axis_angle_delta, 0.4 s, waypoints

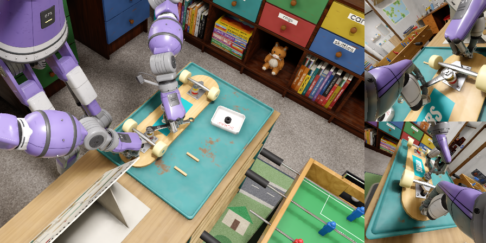R 419 -76 31, 0 0 -100, 47 88 0, 0, tips 15 43 123, 23 48 124, 6 45 122, -10 43 56. L 464 84 54, 4 -2 -100, -88 47 -5, 1, tips 17 -34 106, 19 -57 108, 7 -45 62, -10 -43 55. Base. Camera 827 -477 967, -30 53 -79, 80 59 9

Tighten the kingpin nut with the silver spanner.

right position: 0.0 -0.1 -1.0; thumb: 0.4 3.1 -1.6; index: -0.5 -1.4 -0.7; middle: -0.1 -1.0 -0.7; ring: 0.0 0.0 0.0
left position: 0.2 0.3 -0.1; rotation: 0.15 0.18 0.97 0.8; gripper: 0.0; thumb: 0.3 -1.2 -0.7; index: 0.2 1.1 -0.7; ring: 0.0 0.1 0.1
base: 0.0 0.0 0.0
